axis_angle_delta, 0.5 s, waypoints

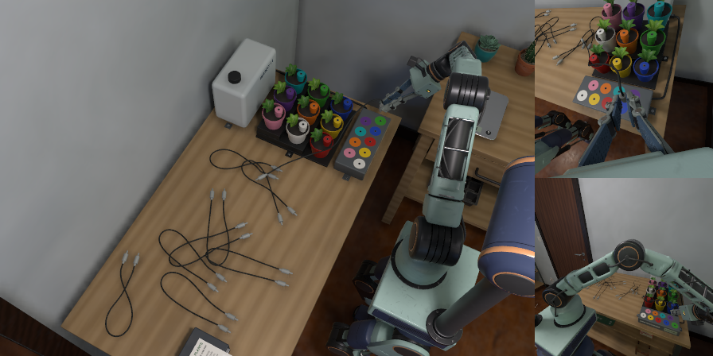R 297 -511 168, 54 33 -77, 50 -87 -2, 12. Base. Camera 179 608 1511, 22 -44 -87, -89 -46 0

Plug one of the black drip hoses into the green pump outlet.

position: -0.7 -2.7 -4.8; rotation: -0.40 -0.92 0.01 1.3; gripper: 0.0
base: 0.0 0.0 0.0
